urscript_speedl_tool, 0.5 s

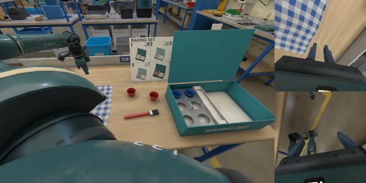R 440 300 -92, 1 100 1, 73 0 -68, 110. L -326 379 554, -6 98 19, -33 -20 92, 25. Base. Head 43 46. Camera 504, 0 72 70, 100 0 0

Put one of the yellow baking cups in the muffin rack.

speedl(in_tool([0.000, 0.000, 0.000, 0.00, 0.00, 0.00]), a=5) # right
rq_move(0) # right
speedl(in_tool([0.000, 0.000, 0.000, 0.00, 0.00, 0.00]), a=5) # left
rq_move(198) # left
set_base([-0.185, 0.158, 0.000])
set_head([0.00, 0.00])
